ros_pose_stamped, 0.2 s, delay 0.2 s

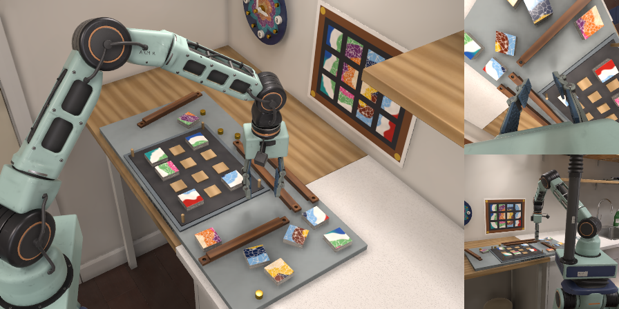R 526 229 90, 0 0 -100, -100 4 0, 57. Base. Camera 324 -676 1000, 11 75 -65, 99 -14 0
pose: {position: {x: 0.5263, y: 0.2291, z: 0.0899}, orientation: {x: -0.693, y: 0.721, z: 0.000, w: 0.001}}
gripper: {position: 0.0571}
base: {forward: 0.0000, left: 0.0000, turn_left: 0.000}

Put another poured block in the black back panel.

pose: {position: {x: 0.5798, y: 0.1404, z: 0.0880}, orientation: {x: -0.518, y: 0.855, z: 0.002, w: 0.001}}
